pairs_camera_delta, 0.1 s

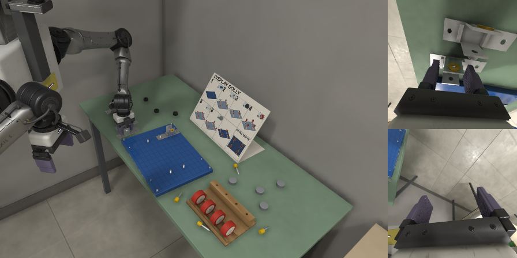R -367 68 798, -6 77 63, -12 63 -77, 94. L -361 -1 1568, -6 77 63, 80 -34 49, 52. Base. Camera 1052, 6 -77 -63

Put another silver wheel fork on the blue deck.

R: position x=+0 y=+0 z=+0 | L: position x=+0 y=+0 z=+0 grip=-40 | base forward=+0 left=+0 turn_left=+0.0
